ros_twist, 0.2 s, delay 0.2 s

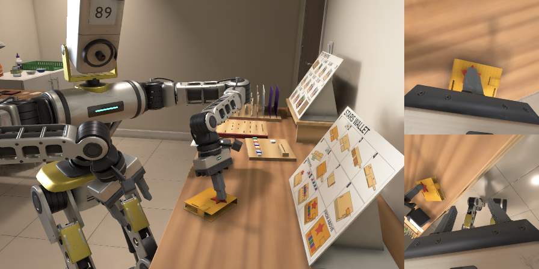R 412 -115 96, -4 42 -91, 7 -90 -42, 70. L 447 149 41, 34 3 -94, 8 -100 0, 0. Base. Camera 990 -481 505, -67 67 -32, 71 71 1

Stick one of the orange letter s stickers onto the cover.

right_twist: {linear: {x: 0.000, y: 0.000, z: 0.000}, angular: {x: 0.00, y: 0.00, z: 0.00}}
right_gripper: {position: 0.070}
left_twist: {linear: {x: -0.064, y: 0.130, z: 0.078}, angular: {x: -0.12, y: 0.03, z: 0.62}}
left_gripper: {position: 0.036}
cmd_vel: {linear: {x: 0.000, y: 0.000}, angular: {z: 0.00}}
